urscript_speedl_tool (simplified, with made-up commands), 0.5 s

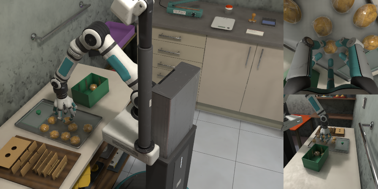R -436 1168 1284, 0 100 0, -83 0 56, 53, tips 0 -35 146, 33 -11 146, 21 28 146, -20 28 146, -33 -11 146. Base. Camera 1223, 0 62 79, 100 0 0

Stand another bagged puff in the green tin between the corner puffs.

speedl(in_tool([0.001, 0.000, 0.039, 0.00, 0.00, 0.00]), a=5)
rq_move(175)
set_thumb([0.000, 0.000, 0.000])
set_index([0.000, 0.001, 0.002])
set_middle([-0.001, 0.001, 0.002])
set_ring([-0.001, 0.001, 0.002])
set_little([0.000, 0.000, 0.002])
set_base([0.000, 0.000, 0.000])
